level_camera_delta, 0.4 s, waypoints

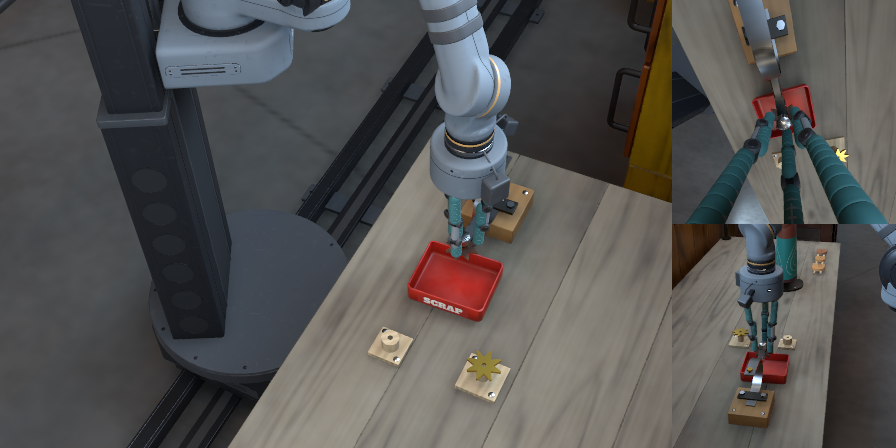R 114 1110 902, 0 100 1, 100 0 2, 29. Base. Camera 1212, -5 76 64, 100 6 0

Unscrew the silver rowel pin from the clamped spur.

R500500500500599501500 B500500500
